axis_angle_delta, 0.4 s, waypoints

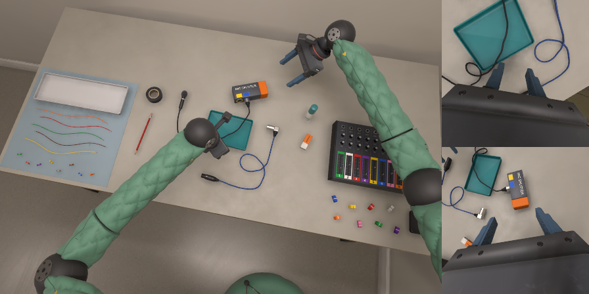R 992 -3 922, -13 60 -79, 98 20 0, 82. L 743 229 869, 15 -27 -95, -83 -55 3, 46. Camera 423 225 1843, 31 0 -95, 0 -100 0

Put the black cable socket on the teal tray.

right position: 0.0 -0.1 0.0
left position: -5.9 4.5 0.1; rotation: -0.03 -0.03 -1.00 25.8
